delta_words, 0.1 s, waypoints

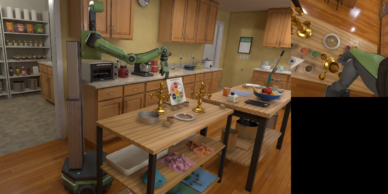R 166 298 1852, -28 83 49, 43 56 -70, 70, tips 15 4 124, 24 89 125, 6 89 125, -10 40 66. Base. Camera 640, 1 26 97, 100 -5 0

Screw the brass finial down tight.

done
